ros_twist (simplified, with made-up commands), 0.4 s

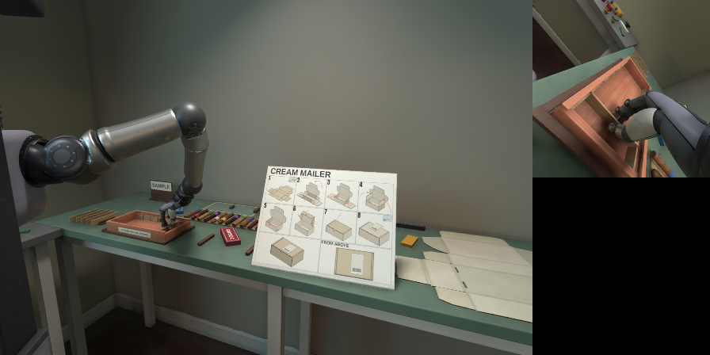R 378 -295 27, 7 5 -100, 50 86 8, 4, tips 13 31 104, 20 47 105, 5 48 105, -8 36 47. Base. Camera -627 -513 411, 97 -14 -20, -14 -99 1

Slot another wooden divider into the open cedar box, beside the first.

twist: {linear: {x: 0.000, y: 0.001, z: 0.003}, angular: {x: 0.00, y: 0.00, z: 0.00}}
gripper: {position: 0.007}
thumb: {thumb_x: 0.000, thumb_y: -0.003, thumb_z: 0.000}
index: {index_x: 0.000, index_y: 0.000, index_z: 0.000}
middle: {middle_x: 0.000, middle_y: 0.002, middle_z: 0.000}
ring: {ring_x: 0.000, ring_y: -0.004, ring_z: 0.017}
cmd_vel: {linear: {x: 0.000, y: 0.000}, angular: {z: 0.000}}
